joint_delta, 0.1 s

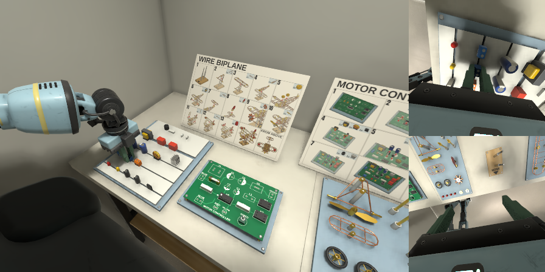R joints 11 128 28 104 128 -91 28, 413 -384 324, 0 0 -100, 0 -100 0, 110. L joints 125 84 -116 106 -93 75 -66, 407 492 15, 0 0 -100, 100 1 0, 13. Torso joints 430. Base. Head 31 41. Camera 173 44 490, 64 39 -66, 52 -85 0

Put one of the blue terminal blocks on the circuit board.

L506503507504503512499495
